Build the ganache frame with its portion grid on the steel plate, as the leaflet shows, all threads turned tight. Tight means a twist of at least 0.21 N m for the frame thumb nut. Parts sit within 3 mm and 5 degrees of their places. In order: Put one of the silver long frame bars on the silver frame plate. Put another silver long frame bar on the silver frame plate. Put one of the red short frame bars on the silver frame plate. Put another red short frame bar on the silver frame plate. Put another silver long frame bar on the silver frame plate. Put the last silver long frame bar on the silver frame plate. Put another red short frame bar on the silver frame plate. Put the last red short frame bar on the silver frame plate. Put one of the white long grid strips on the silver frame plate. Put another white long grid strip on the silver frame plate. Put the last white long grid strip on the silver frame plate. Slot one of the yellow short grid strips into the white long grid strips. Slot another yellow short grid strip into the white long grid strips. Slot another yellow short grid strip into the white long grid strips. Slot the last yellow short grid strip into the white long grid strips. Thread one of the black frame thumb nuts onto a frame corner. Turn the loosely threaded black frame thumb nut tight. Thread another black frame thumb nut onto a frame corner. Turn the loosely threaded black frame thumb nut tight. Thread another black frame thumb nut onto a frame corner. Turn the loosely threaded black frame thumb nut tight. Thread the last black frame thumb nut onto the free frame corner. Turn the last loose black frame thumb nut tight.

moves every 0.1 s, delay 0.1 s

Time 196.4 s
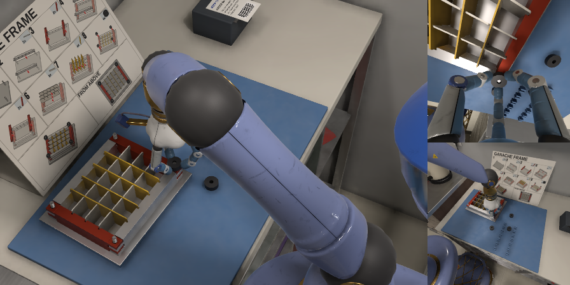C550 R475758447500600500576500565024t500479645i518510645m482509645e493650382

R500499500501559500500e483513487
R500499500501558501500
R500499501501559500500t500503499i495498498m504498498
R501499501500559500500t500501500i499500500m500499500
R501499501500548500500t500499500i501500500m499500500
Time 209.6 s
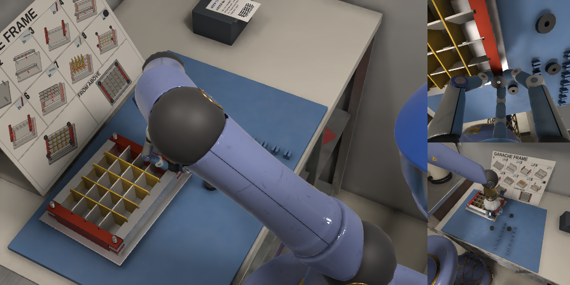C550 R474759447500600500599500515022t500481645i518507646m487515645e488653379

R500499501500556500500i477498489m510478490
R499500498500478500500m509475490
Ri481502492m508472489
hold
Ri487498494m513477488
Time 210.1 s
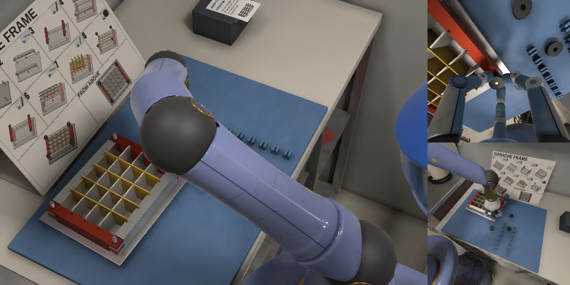C550 R475759448499600501600501490021t500480646i510509644m483513646e486655378

hold
R497500494499503500500t500516493i487495493m515475486
R495501492499510500500t500516492i486495492m515474485
R494501491499515500500
R494501492499517500500i485489489m520484487
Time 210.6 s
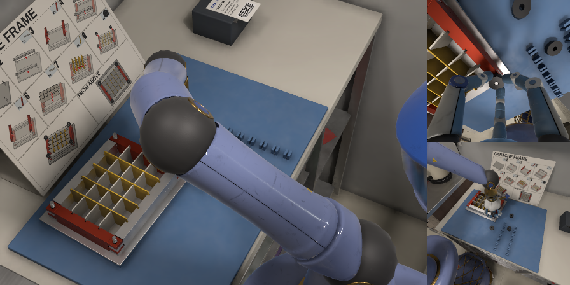C550 R475759448500600501599500483021t500480646i511509644m484514646e485656378

R495501492499516501500
R500499499500495500500
R500499500
hold
Ri484491491m516482488
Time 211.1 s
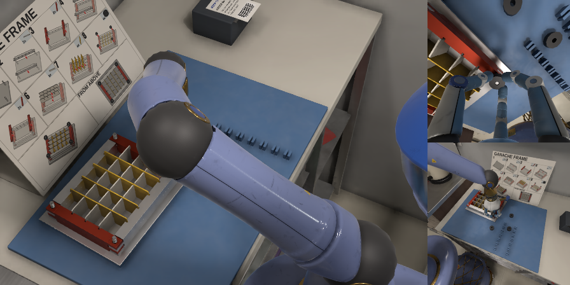C550 R475759448500600501597500474020t500480645i514507644m489516645e485656377

hold
R498500497500501500500t500520490i479487486m522479483
R496500496499508500500t500521489i478487484m523479481
R496500496499514501500
R496500496499517501500i477487484
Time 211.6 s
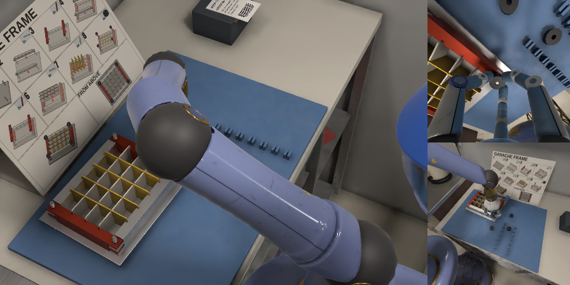C550 R475759448500600500594500465020t500481645i514506644m490517644e484657377

R497499497500518500500
R497499497500518500500i474490484m517476484
R497499498499515500500
R497499498499509500500i472492483m512475486
R500500500500499500500
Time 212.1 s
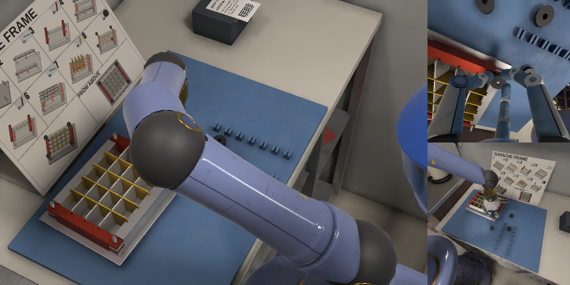C550 R475759447500600500579500438021t500481645i517502644m497519642e482659375

Rt500521489i471494483m510473487
hold
Rt500521488m510472486
hold
Rt500518490i476494486m512477487
R498499498t500508497i489498496m506492496
R497498498t500499500i500500501m499500500
R497498498499499500500t500499500i501501500m499500500
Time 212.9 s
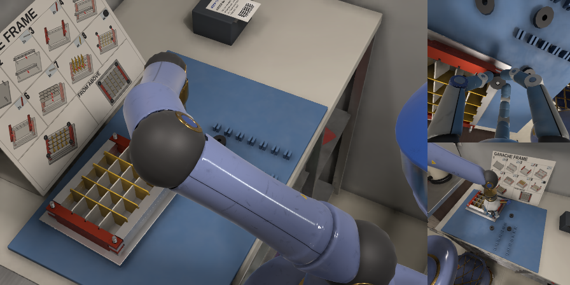C550 R475759447500600501580501440022t500480645i518503645m496520643e482659375

R497498498499498500500t500498500m498500500
R498499498499481500500t500498500i500501499m497499500
R498500498499458500500t500496500i501502499m494500500
R499500499499444499500t500496501i502506500m487500502
R499500500499441499500t500496501i503507500m482496503
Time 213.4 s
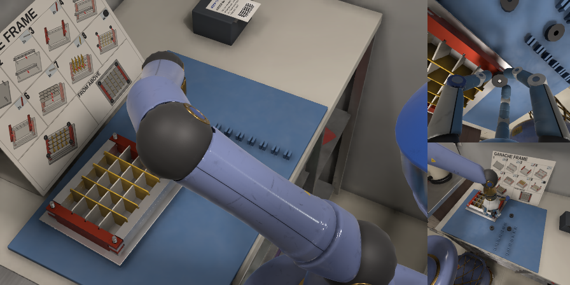C550 R474758447500600500599500486031t500476646i522507645m490521643e486655378

R500500500499442500500i503508501m487496503e514488511
R501499500499443500500m493495502
R501499499499442500500t500499500i500502501m498497501
R500499500499441500500
R500500500499442501500m500498500
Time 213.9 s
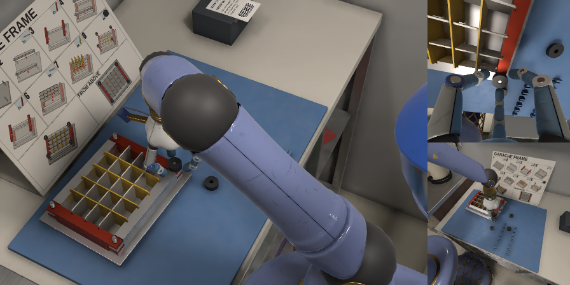C550 R474758447501600500559499580039t500473646i524515647m477515647e494649384

R500499500499444501500i500499500
R501499500500462500500e508495505
R500499500500484500500
hold
R500500500
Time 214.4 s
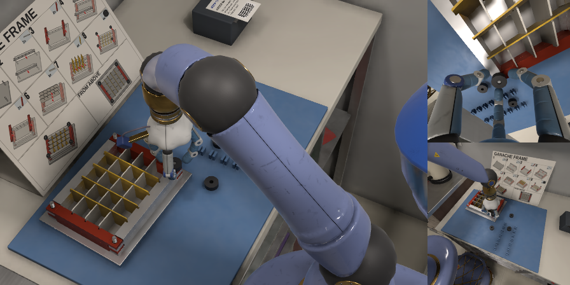C550 R474758447501600500507500600038t500473646i524514647m477514647e498646387

hold
hold
R501501501500500501500t500501500i498499500m501499500
Rt500506500i494497500m506496500
R501500500500500501500t500511500i489494500m510494500
Rt500507500i495497500m505497500
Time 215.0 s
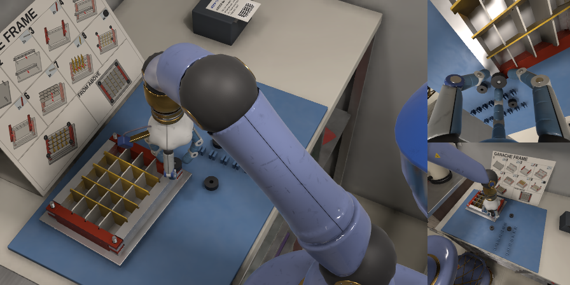C550 R474758447500600500507500600032t500476646i521512647m479512647e499646387

Rt500505498i492495496m508495496
Rt500510494i485492491m516491490
Rt500512493i483490489m518490489
R500499500500508500500i484491491
R499499500500517500500m516491491
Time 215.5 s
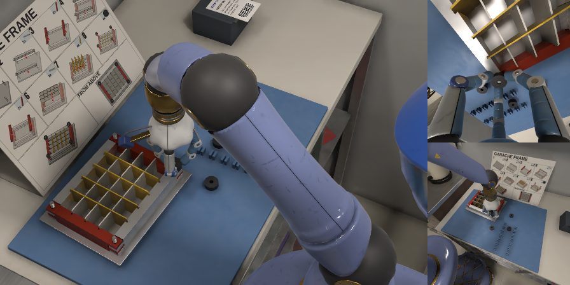C550 R475758447499600500507500600023t500481645i517510646m483510646e499646387

R499499500500524500500t500511495i484492491
R500498500501527500500t500513494i481492490m517488490
R500498500501528500500t500512494i481494490m516486489
R500498500500529500500t500510495i482498492m513486491
R500498500500529500500t500511494i479499490m514482489
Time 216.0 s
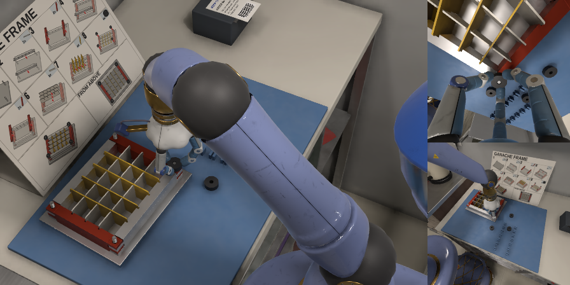C550 R474759447499600501552500586022t500482645i518504645m486514646e495648384

R501498500501529500500t500513493i476499488m515478487
R501498500501528500500t500515492i474500487m516475485
R501498500500529500500i473503487m514473485
R501498500500529500500i472505488m513471485
R501498500501529500500i472507487m511470485e490507491
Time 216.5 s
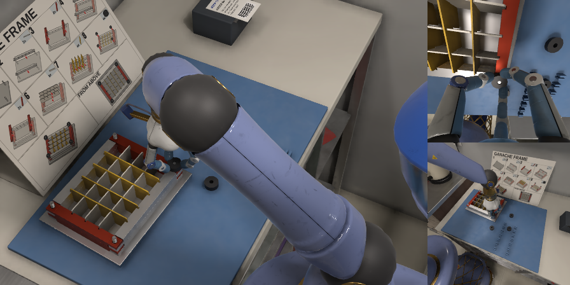C550 R474759447500600500585500553022t500482644i519501644m489517645e492650382

R501498500501530500500t501515492i471508488m511469485
R502498499500530500500t501516492i473511489m510467485
R502497497500530500500
R500498496500529500500t501517491i478506490
R499498495500529500500
